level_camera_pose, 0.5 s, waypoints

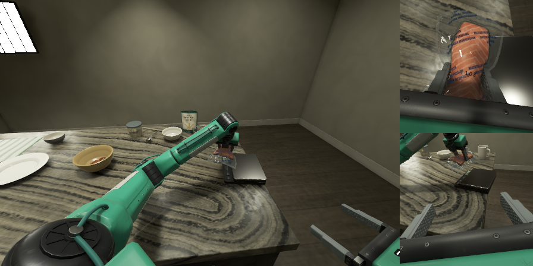R 335 384 236, -38 23 90, 91 -11 41, 110. L 133 458 664, 10 90 43, 97 0 -23, 51. Camera 589, 0 48 88, 100 0 0
R584596309462523590591489541110 L533614416510590543597500477051

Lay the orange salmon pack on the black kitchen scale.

L559624410517589541592500461048
